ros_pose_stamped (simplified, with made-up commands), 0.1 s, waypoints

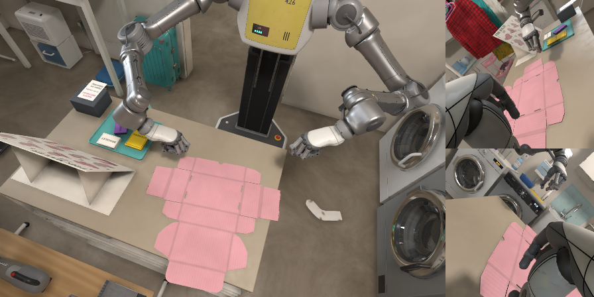R 636 -201 76, 10 26 -96, -17 95 24, 19, tips 15 24 124, 18 73 122, 7 47 79, -11 44 70. L 549 234 176, 15 -13 -98, -49 85 -19, 24, tips 15 -21 123, 17 -77 123, 7 -47 79, -10 -43 70. Base. Camera 1080 91 896, -53 -14 -84, -32 94 5
right_pose: {position: {x: 0.6356, y: -0.2005, z: 0.0760}, orientation: {x: -0.078, y: 0.987, z: 0.128, w: 0.060}}
right_gripper: {position: 0.0195}
right_thumb: {thumb_x: 0.0152, thumb_y: 0.0244, thumb_z: 0.1238}
right_index: {index_x: 0.0179, index_y: 0.0727, index_z: 0.1217}
right_middle: {middle_x: 0.0067, middle_y: 0.0475, middle_z: 0.0787}
right_ring: {ring_x: -0.0109, ring_y: 0.0437, ring_z: 0.0697}
left_pose: {position: {x: 0.5494, y: 0.2339, z: 0.1760}, orientation: {x: -0.257, y: 0.961, z: -0.084, w: 0.055}}
left_gripper: {position: 0.0244}
left_thumb: {thumb_x: 0.0148, thumb_y: -0.0213, thumb_z: 0.1231}
left_index: {index_x: 0.0174, index_y: -0.0769, index_z: 0.1229}
left_middle: {middle_x: 0.0067, middle_y: -0.0469, middle_z: 0.0793}
left_ring: {ring_x: -0.0104, ring_y: -0.0434, ring_z: 0.0703}
base: {forward: 0.0000, left: 0.0000, turn_left: 0.000}

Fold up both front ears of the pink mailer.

right_pose: {position: {x: 0.6345, y: -0.1974, z: 0.0637}, orientation: {x: -0.082, y: 0.986, z: 0.127, w: 0.065}}
right_gripper: {position: 0.0263}
right_thumb: {thumb_x: 0.0146, thumb_y: 0.0211, thumb_z: 0.1226}
right_index: {index_x: 0.0166, index_y: 0.0806, index_z: 0.1237}
right_middle: {middle_x: 0.0062, middle_y: 0.0465, middle_z: 0.0803}
right_ring: {ring_x: -0.0108, ring_y: 0.0433, ring_z: 0.0714}
left_pose: {position: {x: 0.5688, y: 0.1757, z: 0.1299}, orientation: {x: -0.146, y: 0.981, z: -0.103, w: 0.068}}
left_gripper: {position: 0.0258}
left_thumb: {thumb_x: 0.0147, thumb_y: -0.0215, thumb_z: 0.1220}
left_index: {index_x: 0.0170, index_y: -0.0791, index_z: 0.1232}
left_middle: {middle_x: 0.0067, middle_y: -0.0468, middle_z: 0.0792}
left_ring: {ring_x: -0.0113, ring_y: -0.0434, ring_z: 0.0713}
base: {forward: -0.0001, left: 0.0006, turn_left: 0.001}
